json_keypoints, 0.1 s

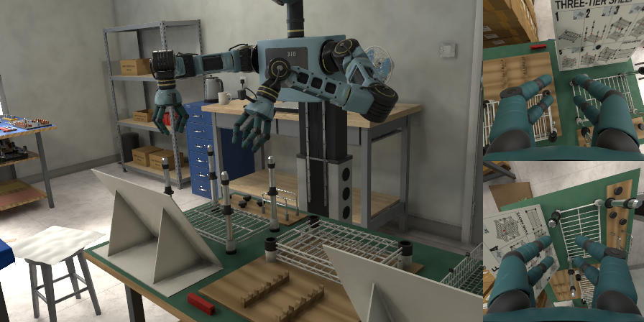R 558 -133 351, 0 0 -100, -97 24 0, 32, tips 19 -24 131, 19 24 131, -19 24 131, -19 -24 131. L 559 209 343, 52 -13 -84, -19 -98 4, 32, tips 19 24 131, 19 -24 131, -19 -24 131, -19 24 131. Base. Camera 1423 1076 627, -67 -69 -26, -70 71 -7
{"right": {"points": [557.4, -133.2, 471.2, 583.0, -139.3, 351.2, 532.1, -126.8, 351.2], "thumb": [18.6, -24.3, 131.0], "index": [18.6, 24.3, 131.3], "middle": [-18.6, 24.3, 131.3], "ring": [-18.6, -23.9, 131.3]}, "left": {"points": [496.0, 225.3, 443.7, 554.1, 183.8, 343.7, 563.9, 235.0, 341.8], "thumb": [19.1, 24.0, 130.9], "index": [18.6, -24.3, 130.9], "middle": [-18.6, -23.8, 131.1], "ring": [-18.6, 23.8, 131.3]}, "base": [0.0, 0.0, 0.000]}

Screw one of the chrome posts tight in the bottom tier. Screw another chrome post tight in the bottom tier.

{"right": {"points": [566.0, -136.8, 441.3, 592.3, -132.5, 321.4, 540.4, -140.4, 321.2], "thumb": [18.6, -23.6, 131.2], "index": [18.6, 24.5, 131.3], "middle": [-18.6, 24.5, 131.3], "ring": [-18.6, -24.0, 131.3]}, "left": {"points": [533.6, 162.5, 454.0, 546.8, 129.1, 336.6, 550.7, 181.1, 333.9], "thumb": [19.1, 24.4, 131.0], "index": [18.6, -24.2, 130.9], "middle": [-18.6, -23.9, 131.2]}, "base": [0.1, 0.0, 0.001]}
